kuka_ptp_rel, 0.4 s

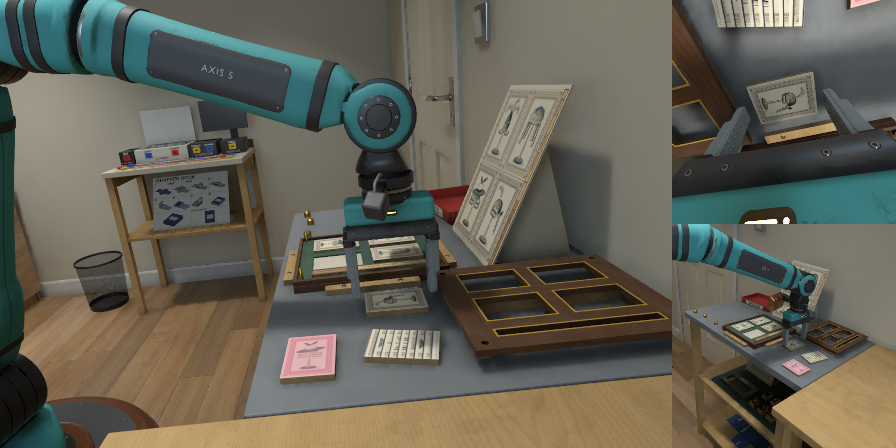R joints 1 13 97 0 69 -98, 772 -9 31, 0 0 -100, -99 -12 0, 91. Camera 801 -584 293, -16 95 -28, 98 14 -11

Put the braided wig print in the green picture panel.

PTP_REL {A1 0.01, A2 0.16, A3 0.81, A4 0.00, A5 -1.20, A6 -0.01}
